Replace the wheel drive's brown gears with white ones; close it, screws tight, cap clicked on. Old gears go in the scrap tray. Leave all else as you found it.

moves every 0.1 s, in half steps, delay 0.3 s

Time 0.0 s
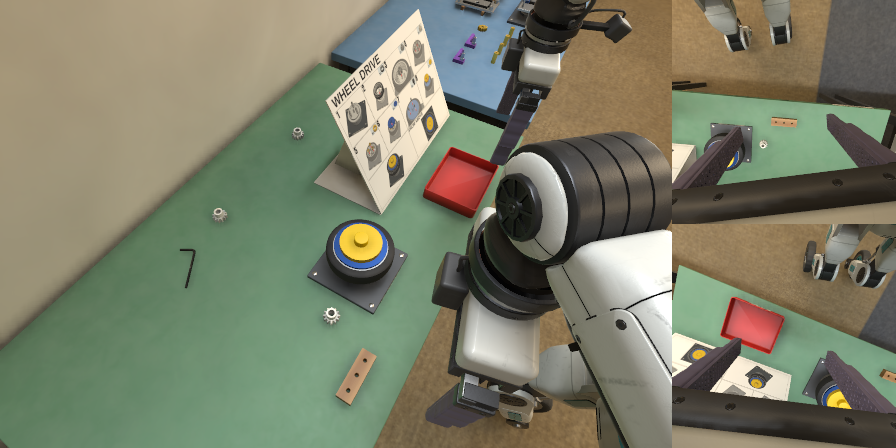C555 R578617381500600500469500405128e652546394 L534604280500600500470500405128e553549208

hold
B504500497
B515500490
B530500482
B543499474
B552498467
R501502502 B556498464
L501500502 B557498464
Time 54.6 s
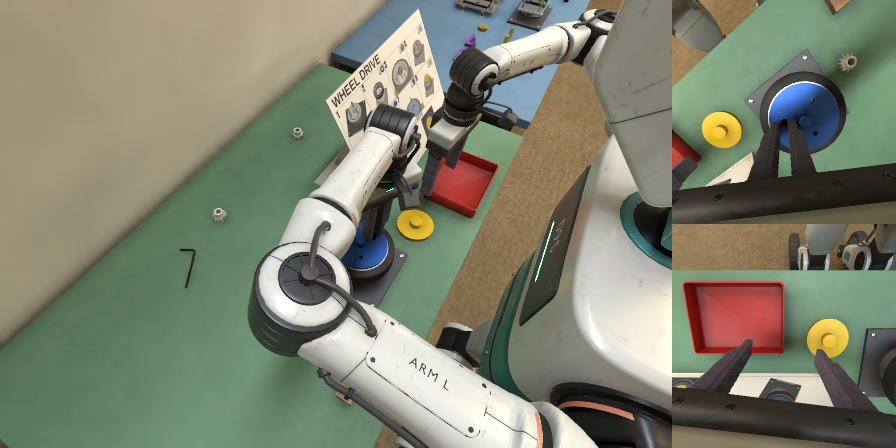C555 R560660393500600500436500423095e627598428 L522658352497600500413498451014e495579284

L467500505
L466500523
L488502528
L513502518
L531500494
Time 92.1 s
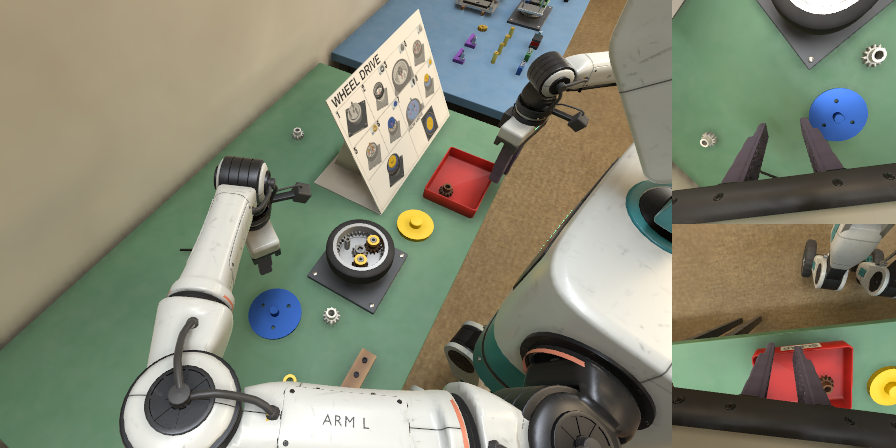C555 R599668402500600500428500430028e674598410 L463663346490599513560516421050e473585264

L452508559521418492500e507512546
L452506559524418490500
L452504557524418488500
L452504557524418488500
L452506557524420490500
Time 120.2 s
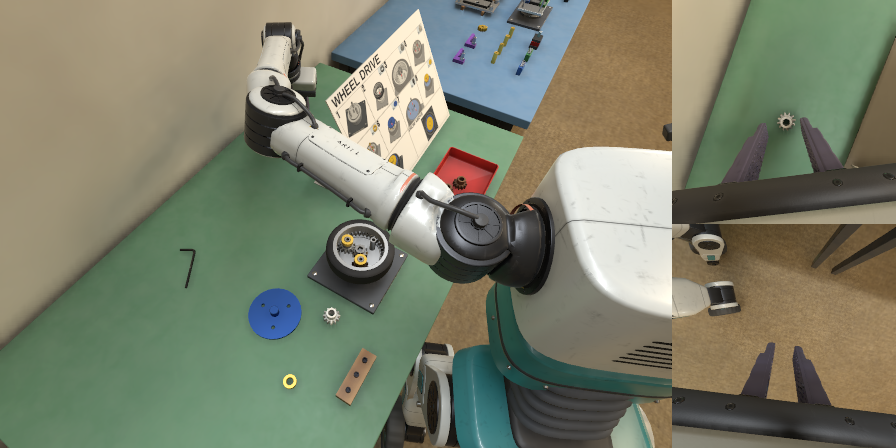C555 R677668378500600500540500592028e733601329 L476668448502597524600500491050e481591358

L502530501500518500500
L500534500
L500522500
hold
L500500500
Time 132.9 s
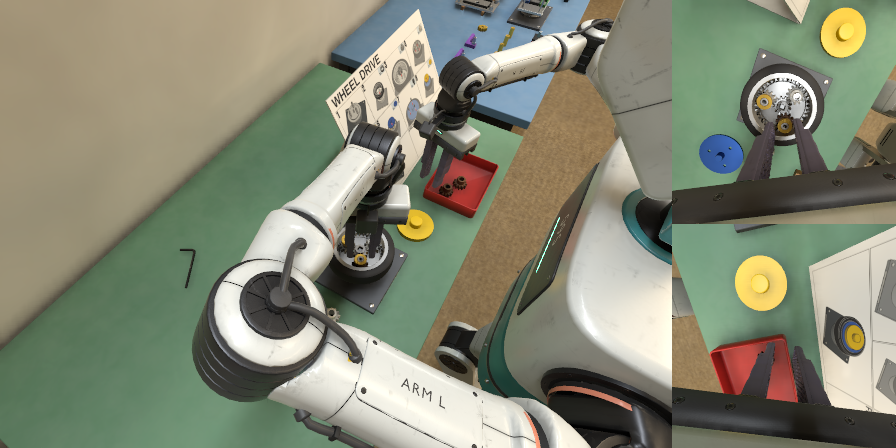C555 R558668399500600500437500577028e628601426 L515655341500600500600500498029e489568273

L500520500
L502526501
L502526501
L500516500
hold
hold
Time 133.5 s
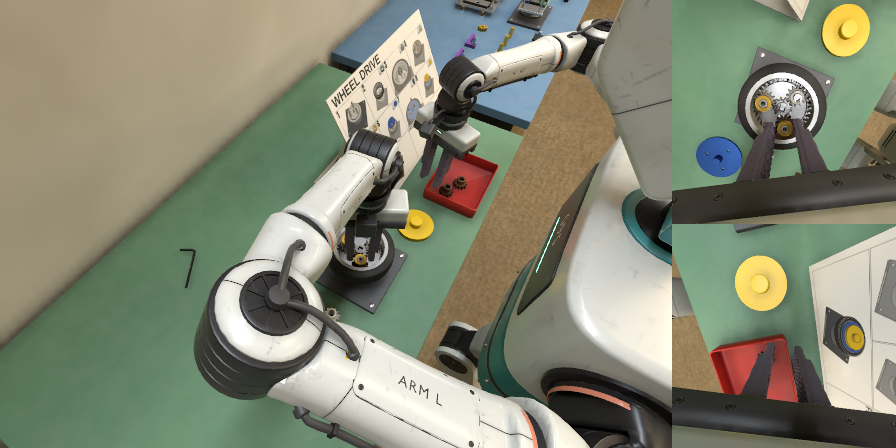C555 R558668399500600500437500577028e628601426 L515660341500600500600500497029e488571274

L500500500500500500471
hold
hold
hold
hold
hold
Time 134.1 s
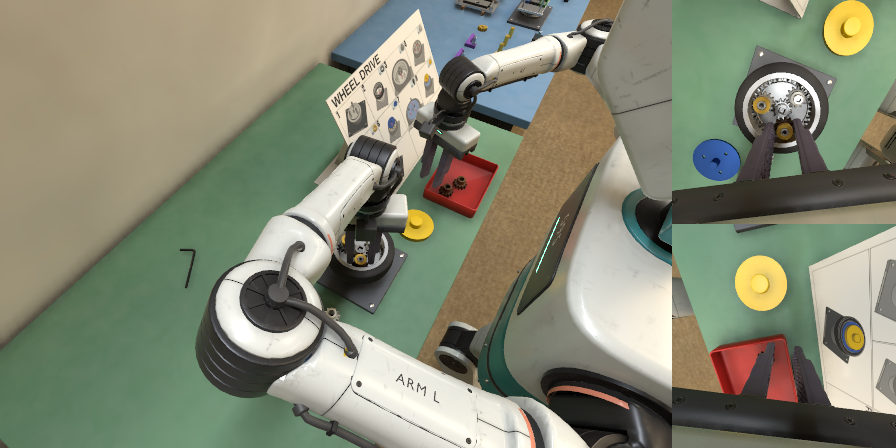C555 R558668399500600500437500577028e628601426 L515661341500600500600500497023e488571275

L500484500
L501468502500494500500
L505472510500470500500
L510486517500446500500
L510494515500428500500e516478517
L507498510500418500500e515476513
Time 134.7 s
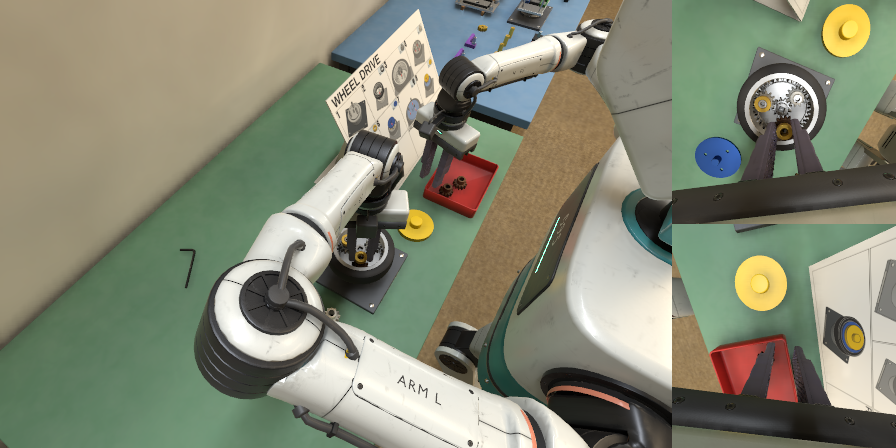C555 R558668399500600500437500577028e628601426 L515657342500600500600500503023e489568275

L506498508500416500500e514480510
L505500510502416501500e516480511
L505500510502416501500e516480511
L505500510500416500500e517480513
L507500512500416500500e518482516
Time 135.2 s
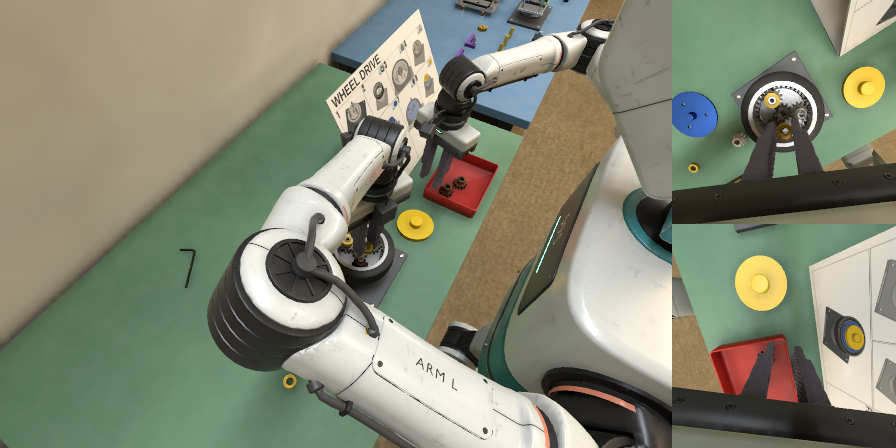C555 R559668399500600500437500577028e628601426 L518655345500600500573500569023e493563279

L507500512500416500500e520482516
L509502513500416500500e522480517
L507502512500418500500e522480517
L505500510500430500500
L506500508500448500500
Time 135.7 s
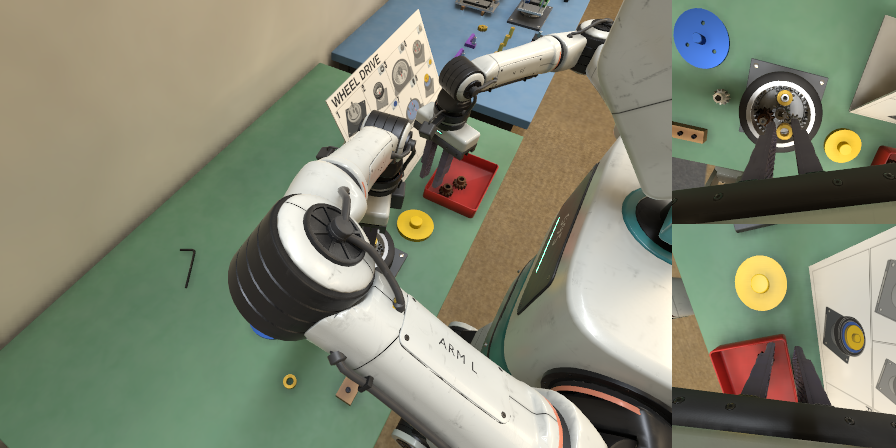C555 R559668399500600500437500577028e628601426 L519656348499600500500500600023e499558283

L503502505500472500500
L499500502
L500498500501498498500
hold
L500502500
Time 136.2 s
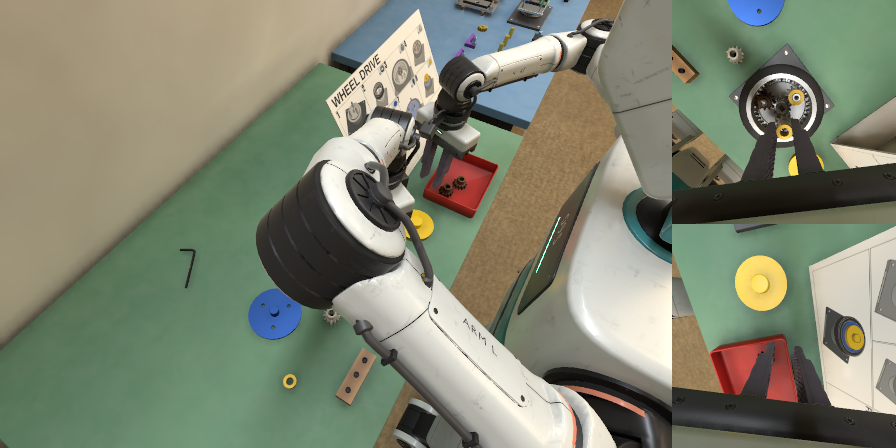C555 R559668399500600500437500577028e628601426 L521656351499600500453500588023e502555286

L500510500
L502516501
L502516501
L500514500
L498512499
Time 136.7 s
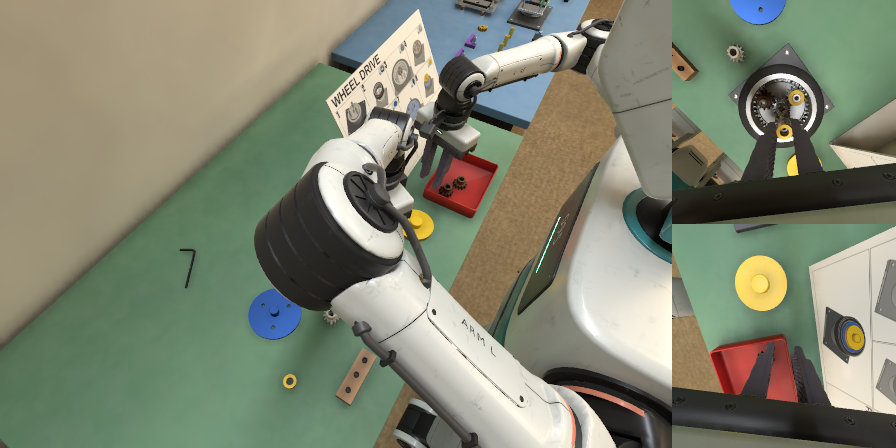C555 R559668399500600500437500577028e628601426 L521657351500600500452500588023e502556286

L500512500
hold
L501502498
hold
hold
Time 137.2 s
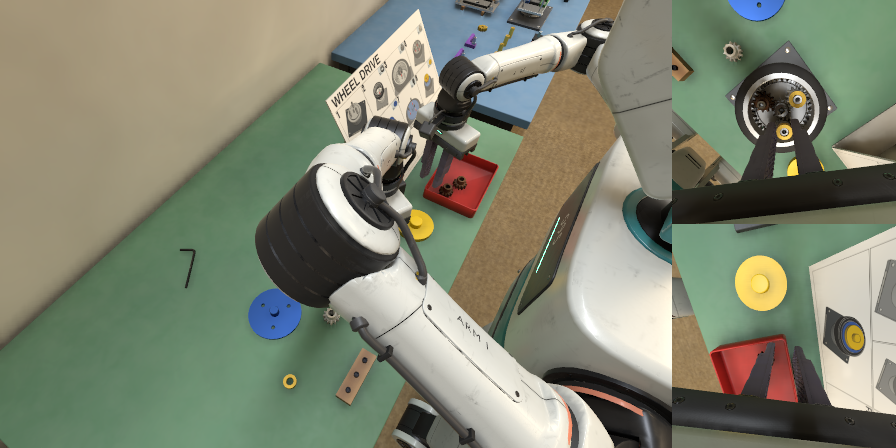C555 R558668399500600500437500577028e628601426 L521661351500600500452500588023e502557287

L500500500500500500510
L500500500500500500506
hold
hold
R497498495500498500500 L500498500
R482488476500488500500 L500484500
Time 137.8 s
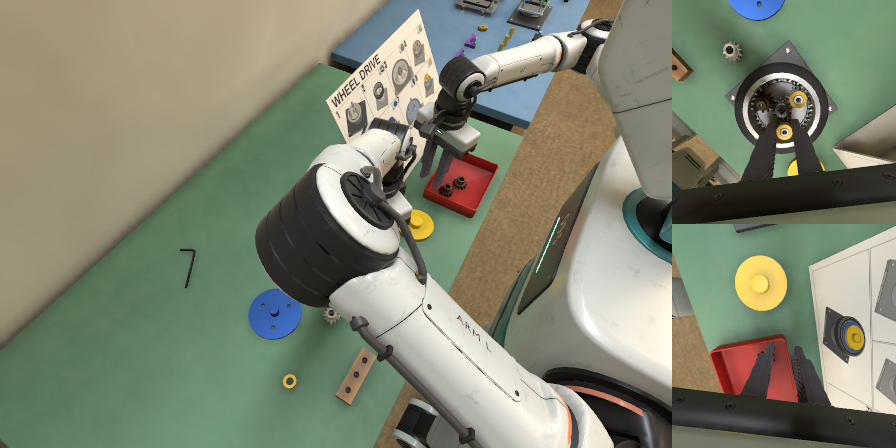C555 R558668399500600500437500577028e628601426 L521661350500600500452500588033e502557287

R464478452500478500500 L495472494
R450470435500472500500 L478474469
R443468425500468500500 L460484438
R440466420500466500500 L448492420
R440466420500464500500 L444500413
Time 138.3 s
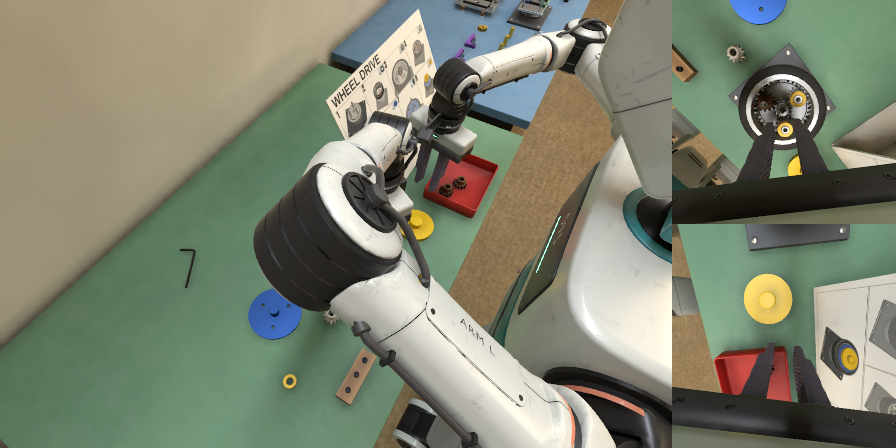C555 R551663389500600500426500567028e617601426 L519656348500600500452500588029e501555283

R440472420500464500500 L444502413
R440480420500466500500e405484460 L444504413e473510407
R438488419499466502500 L444502413e466536396
R437496417499466502500 L445504411e467550391
R437500417500466500500 L443504410e478554389
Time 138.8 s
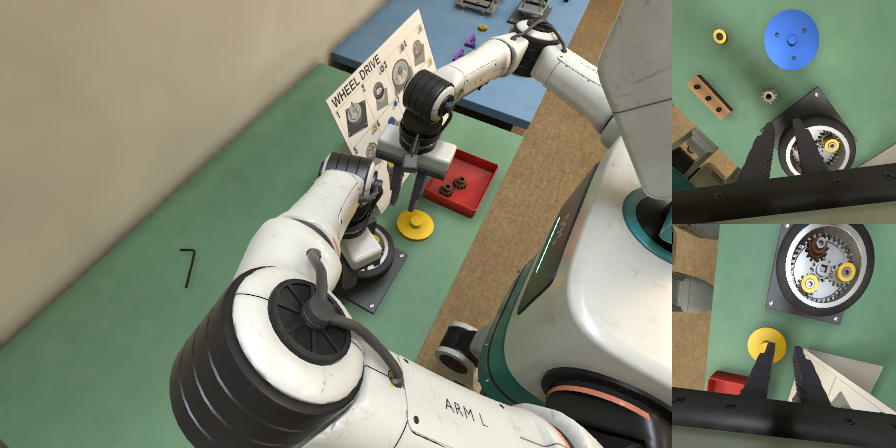C555 R535655367501600500408500539028e589597418 L504656324500600501452499588029e492554258

R440500420499466502500 L444504413e490558393
R447502431499472502500 L444502413e500556398
R459502447499478502500 L445502415e510550407
R477500470499488502500 L454502430e514546425
L466502446
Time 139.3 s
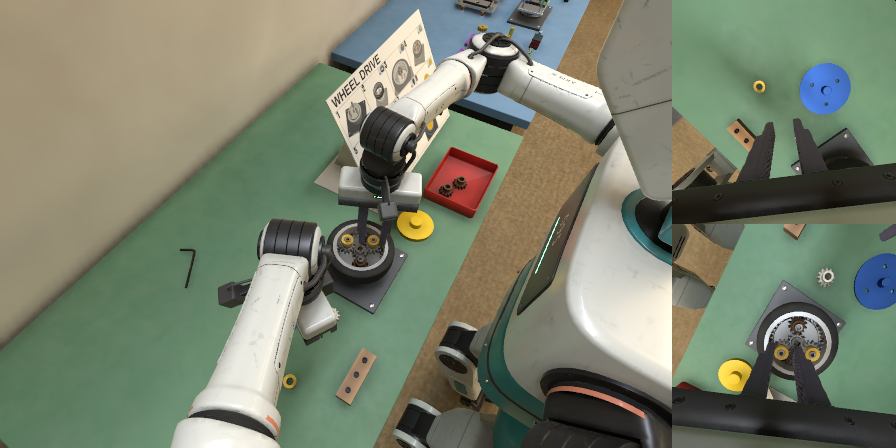C555 R518655345501600501400501508028e567596401 L488657299500600501452500588029e488569226

R500500500 L481500472
hold
hold
hold
R499510502
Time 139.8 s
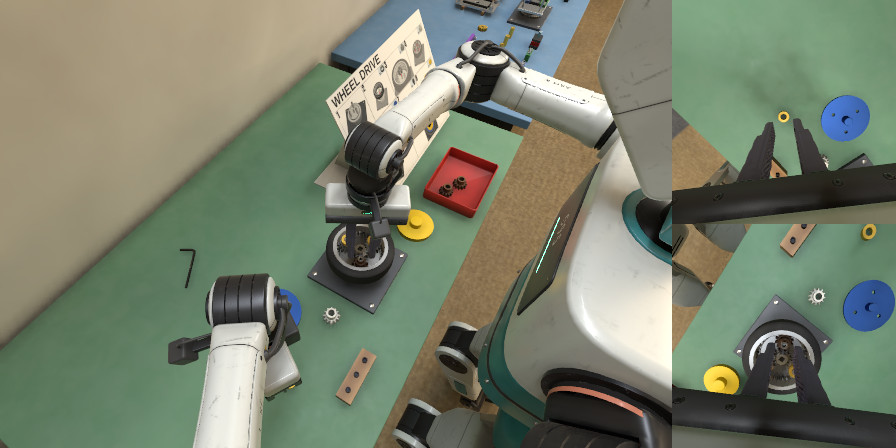C555 R515655341500600501400500503028e564596397 L480657287500600500452500588029e490577214

R499520502
R500526500
R500526500
R500526500
R500524500
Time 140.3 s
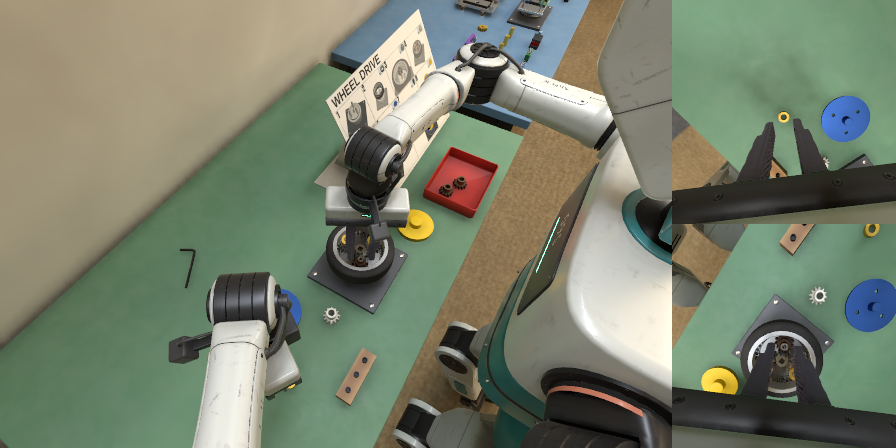C555 R515659341500600500400500503028e564598398 L480657287500600500452500588029e490576214

R498516499
hold
hold
R502500501500500500472
hold
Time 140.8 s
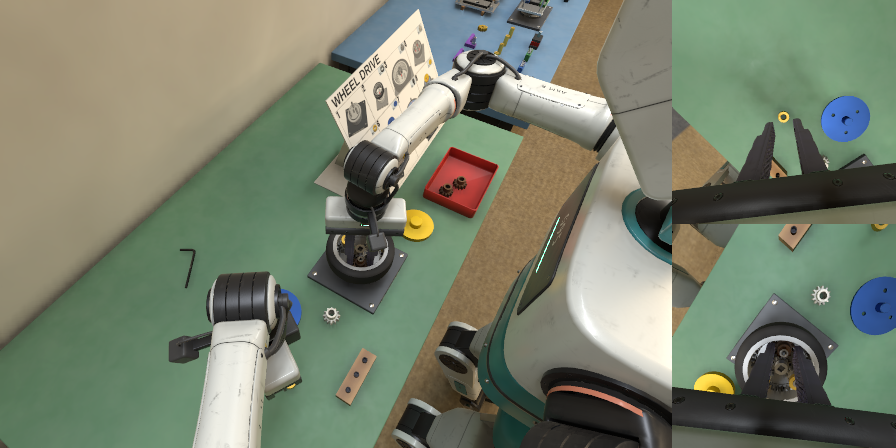C555 R515664341500600500400500503028e564600398 L480657287500600500452500588029e490576214

R500500500
hold
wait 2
R500480500
R500460500 L501502502500504500521
R500454500 L513508518500528500500
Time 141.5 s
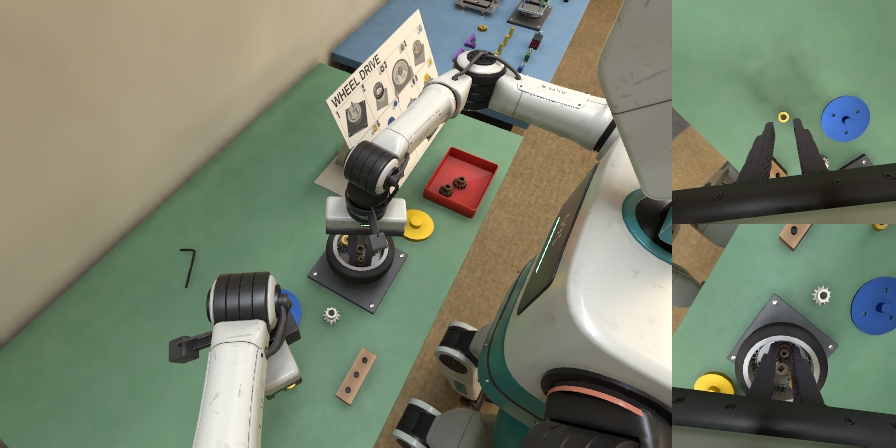C555 R515664341500600500400500503019e564600398 L480657287500600500452500588029e490576214

R503456503 L526512539500554500500
R524466526 L536516554500572500500
R549476552 L542520562500584500500
R565488571 L544522565500588500500e479492571
R573496578499500498500 L544520565502588501500e483494572
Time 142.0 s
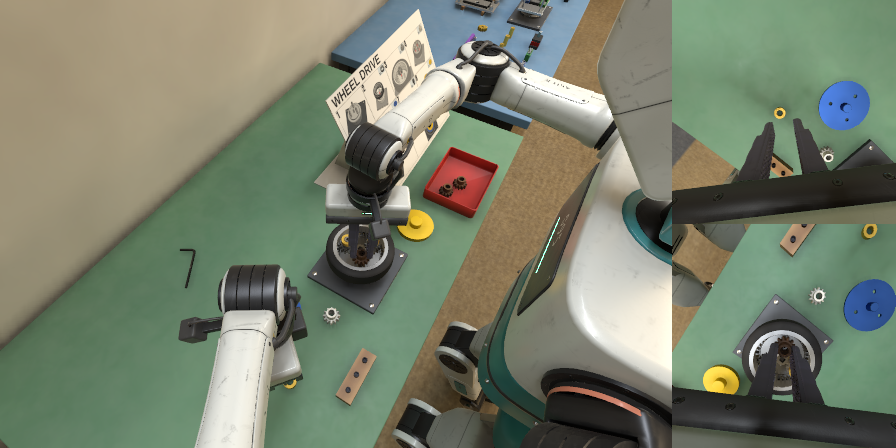C555 R516653342500600500400499503019e566595400 L484659293500600500479500598049e487576222

R577502579 L542520562502588499500e486502569
R577506579 L540520562502586499500e489508572
R577512581 L536518554502574501500e494508565
R577516581 L529514542500558500500
R577518579 L516506523501532498500
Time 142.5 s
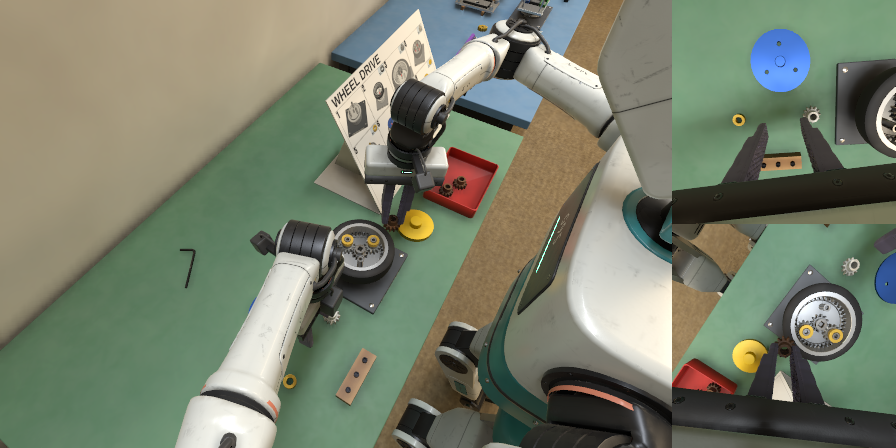C555 R535651362499600500400499503019e589596418 L496665311500600500560500580050e482575243

R575520578
R575520578 L498500499502500501500
R575520578
R575520578
R575518578
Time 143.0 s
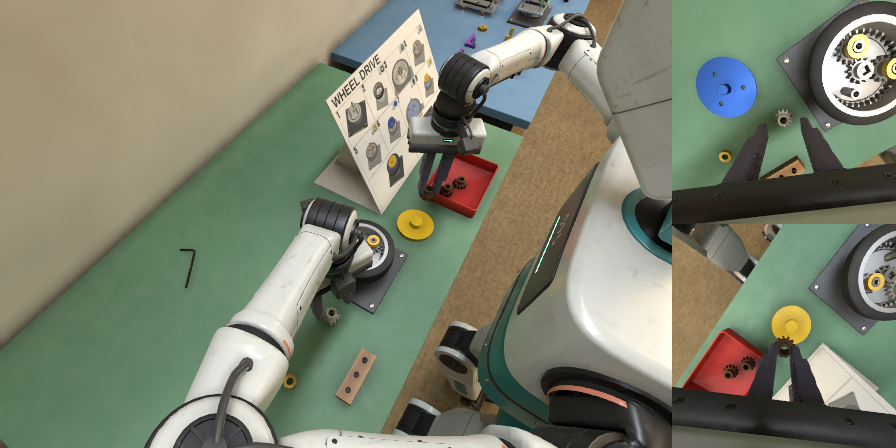C555 R556656384500600499400500503019e622599426 L501667319500600500584500554050e482576250

R573518578
R571520577
R562516566
R548512549
R526506526
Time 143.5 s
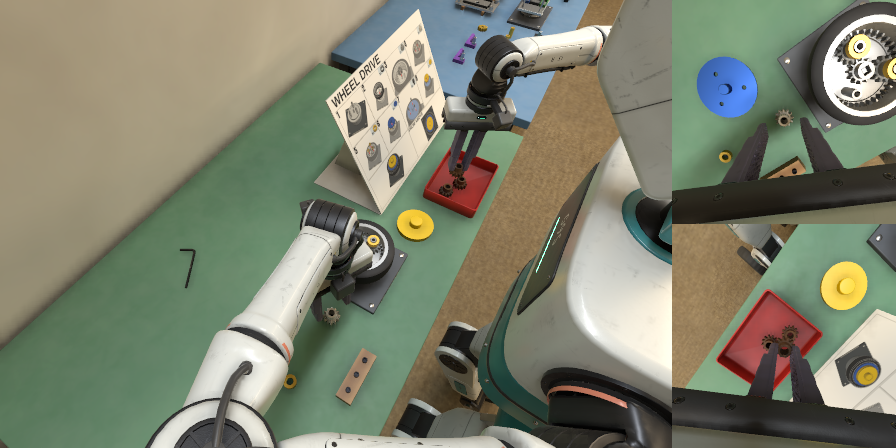C555 R577661406500600499400500503019e653598421 L501667319500600500584500554050e482576250

hold
R500500500 L500500500
hold
R500504500 L500502500500498500492
R499522502 L499510502500488500500
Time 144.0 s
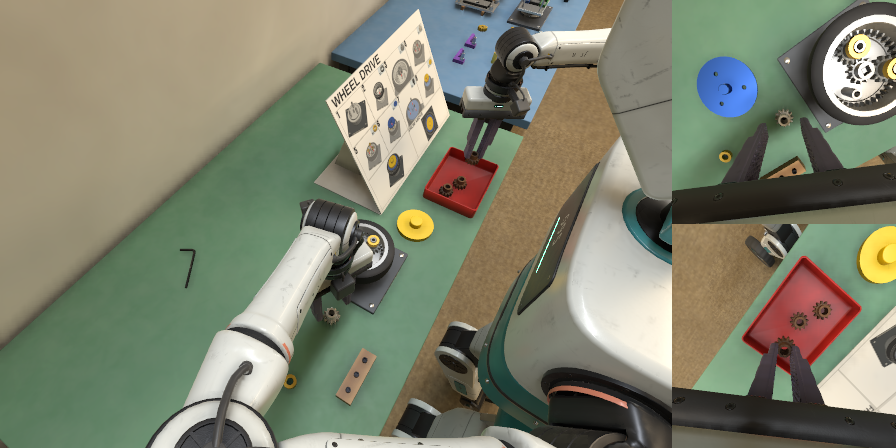C555 R586664415500600500400500503019e661597417 L501667319500600500584500554050e482576250

R497538503 L497520503500478500500
R497542503 L496524505500474500500
R499538502 L496526505500476500500
R500532500 L497532503500486500500
R500526500 L500534500
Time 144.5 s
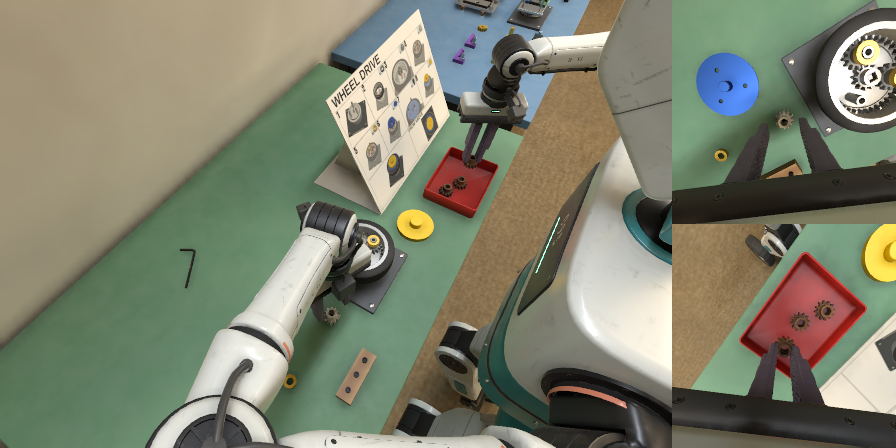C555 R585669416500600500400500503019e660598418 L501670319500600500577500563042e481578251

R500516500 L501522498500498500500
hold
hold
hold
R500500500500500500510 L499500502500500500460
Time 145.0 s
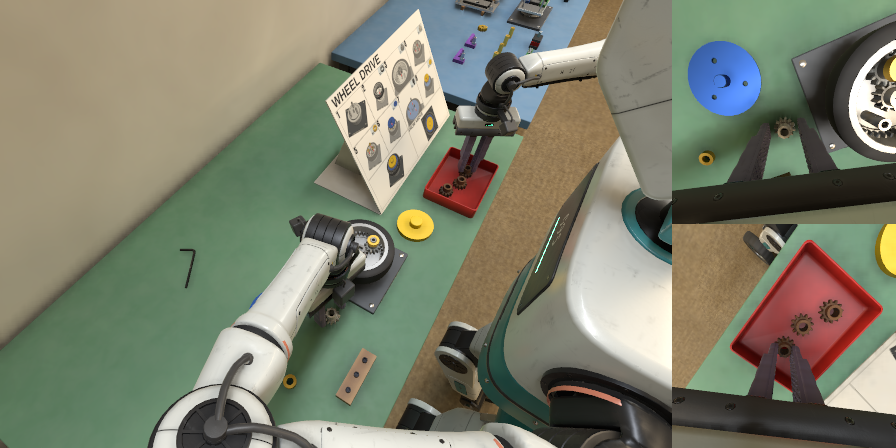C555 R585676416500600500400500503019e660598418 L500677319500600500571500571042e481581253

R500500500500500500509 L500500500500500500460
L500500500500502500460
L500500500
L500500500500500500473
hold
R500490500 L500492500
R500468500 L500478500
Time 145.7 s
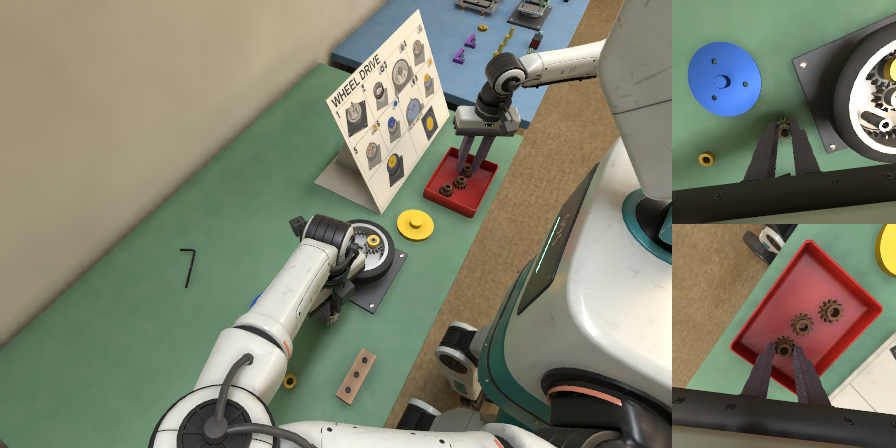C555 R585676416500600500400500503028e660598418 L500677320500600500571500570019e481581253

R500452500 L500460500500504500500
R500446500 L500440500500510500500e508466488
R500448500 L501424502500516500500
R500456500 L505416506500518500500
R500470500 L515426521498530499500
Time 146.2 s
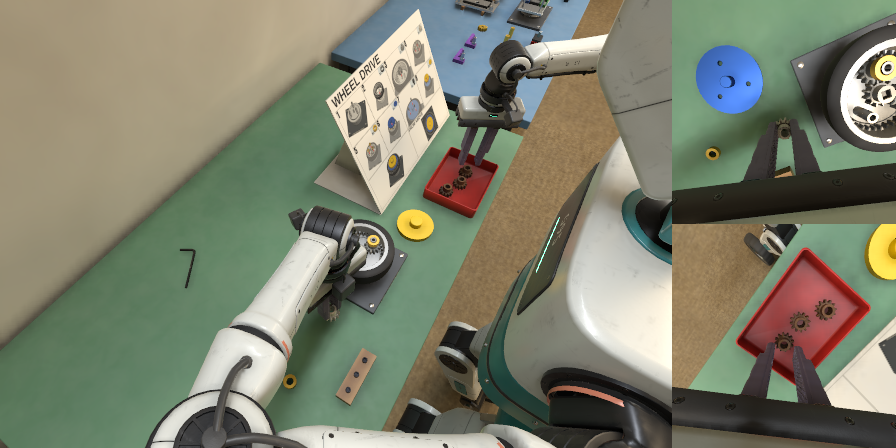C555 R585667416500600500400500503028e660597418 L500668320500600500574500568019e482577251

L529450544498550499500
L543474560498562499500
R502502501 L551494569500564500500
L547502568502558501500e514502575
L538504557502548499500e514502560
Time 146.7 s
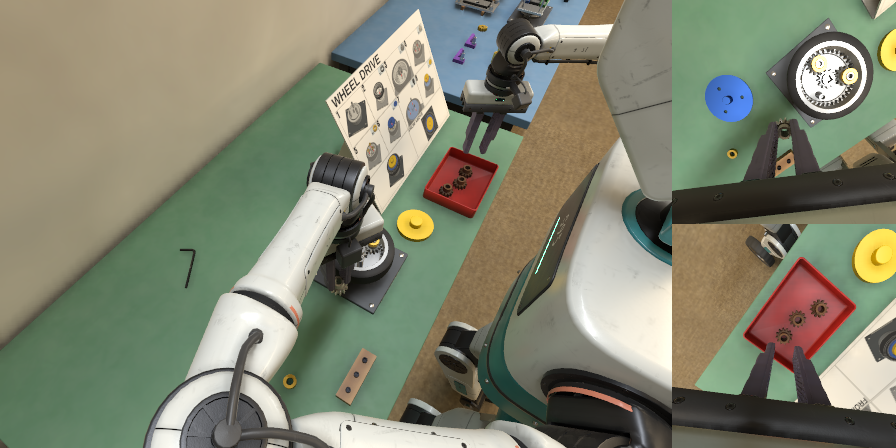C555 R585660416500600500400500503028e660597418 L506652328500600499594500535019e484570258

R500500500 L524502538502532499500
L510502515
L501502502500502500500
L500500500500500500500
L500500500
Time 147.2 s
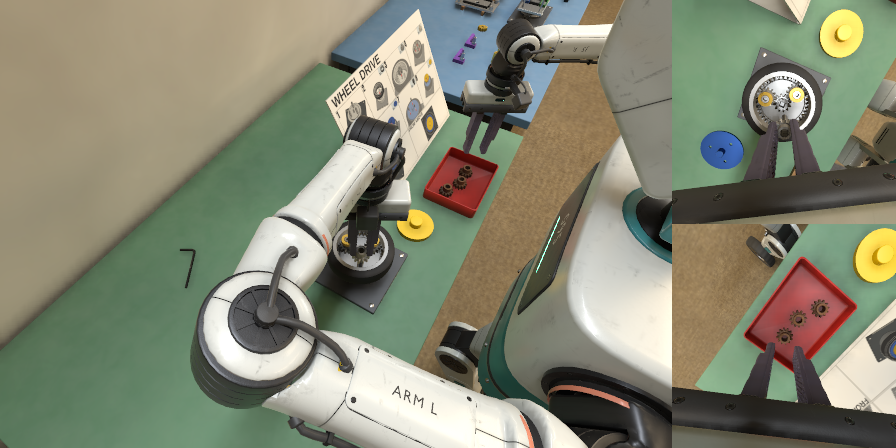C555 R585660416500600500400500503028e660596418 L515652341500600500600500498019e487571272

L500504500
L500514500
L500518500
L500514500
L500510500
L500510500
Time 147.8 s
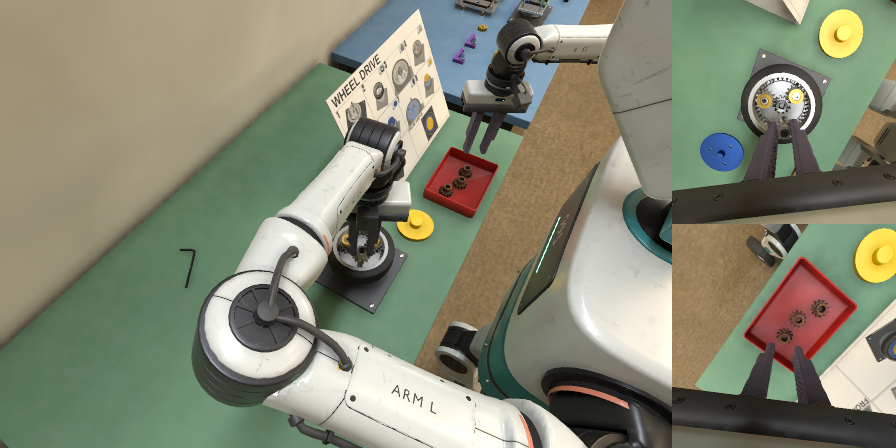C555 R585660416500600500400500503028e660596418 L515654341500600500600500498019e487572273

L500508500
hold
hold
hold
L500512500
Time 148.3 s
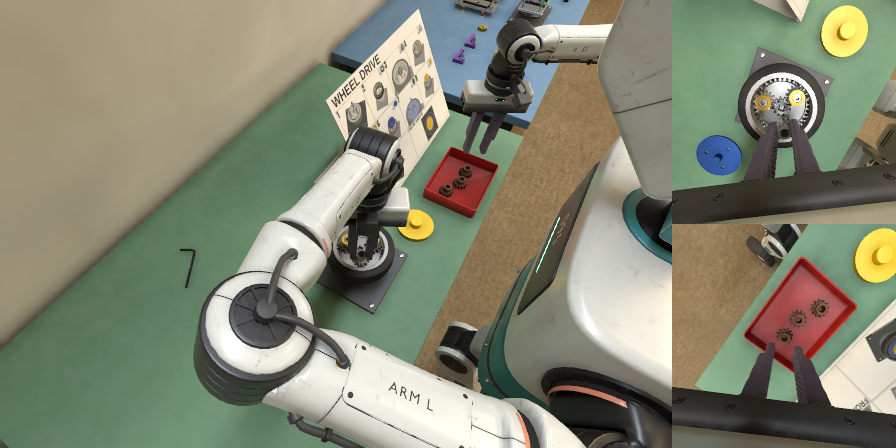C555 R585660416500600500400500503028e660596418 L515657341500600500600500498019e487573273

L500524500
L500524500
L500518500
L500514500
L500514500
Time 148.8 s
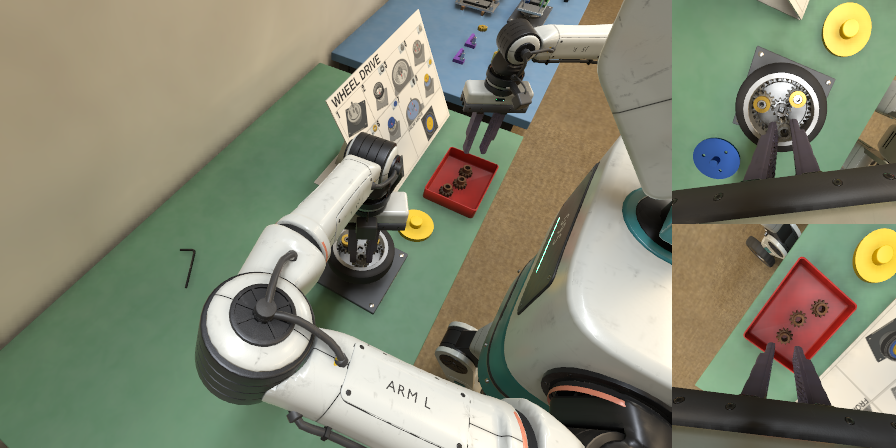C555 R585660416500600500400500503028e660596418 L515661341500600500600500498019e487575274

L500510500
hold
hold
L500500500500500500510
L500500500500500500507
